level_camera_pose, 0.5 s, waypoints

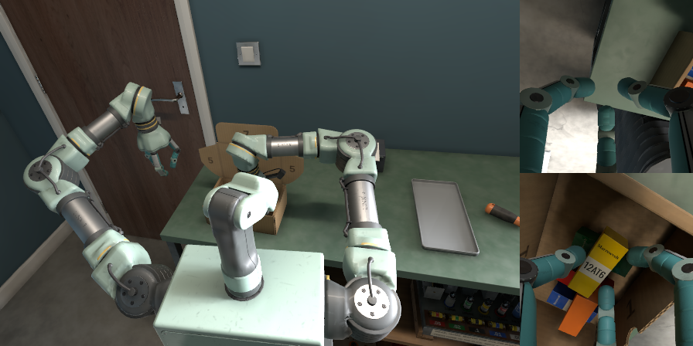R -72 703 747, 4 99 13, -33 13 -93, 45, tips 0 -31 147, 26 15 146, -26 15 146. L -345 586 825, 5 100 7, 83 -8 55, 26, tips 0 21 146, 18 -11 147, -18 -10 147. Base. Camera 1580, -5 61 79, 100 9 0
R482676437504599513467513407045t500500500i500500500m500500500 L414647456505600507583492555026t500500500i500500500m500500500 B500500500

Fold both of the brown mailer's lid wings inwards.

R484659436503600507430507429038t500504499i497498500m503498499
